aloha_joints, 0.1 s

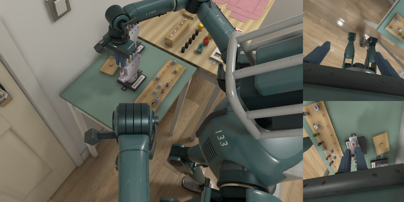R joints 111 46 -104 93 -75 90 -27, 490 -242 186, 0 0 -100, 95 -31 0, 13. L joints 135 45 -98 118 -51 97 -107, 316 156 310, 0 0 -100, 0 -100 0, 110. Torso joints 313. Base. Camera 259 336 877, 9 -53 -84, -97 -25 5
[2.355, 0.790, -1.705, 2.066, -0.886, 1.688, -1.861, 1.00, 1.942, 0.810, -1.823, 1.627, -1.318, 1.578, -0.472, 0.12, 0.313, 0.000, 0.000, 0.000]

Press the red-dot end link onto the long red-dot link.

[2.355, 0.791, -1.705, 2.066, -0.886, 1.688, -1.861, 1.00, 1.934, 0.813, -1.828, 1.640, -1.332, 1.565, -0.463, 0.00, 0.313, 0.000, 0.000, 0.000]
